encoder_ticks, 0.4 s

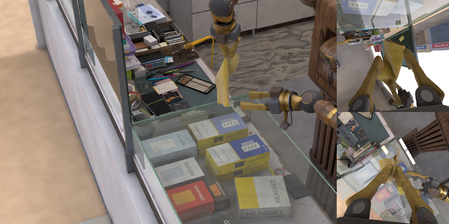R joints 126 -1 55 54 -42 -106 0, 502 -70 407, -24 -21 -95, -67 74 0, 2. L joints 62 51 105 128 -153 -32 47, 476 39 277, 60 -74 -31, 78 63 0, 50. Torso joints 440. Camera 1174 1350 1365, -24 -76 -61, -94 34 -5
3477,2041,2678,2657,1567,843,2048,2,2756,2628,3245,3507,302,1682,2587,50,440

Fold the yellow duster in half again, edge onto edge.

3477,2041,2678,2656,1567,843,2048,0,2754,2628,3245,3509,299,1680,2588,50,440
